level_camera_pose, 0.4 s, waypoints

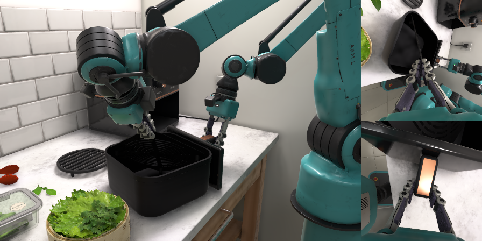R 91 372 824, -25 95 -21, -64 0 77, 32. L -69 233 620, 19 71 68, 7 -70 71, 3. Camera 429, 0 32 95, 100 -1 0
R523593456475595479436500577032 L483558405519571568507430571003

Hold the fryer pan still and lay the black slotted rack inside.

R523593456475595479436500577022 L482568401517578560511438577000
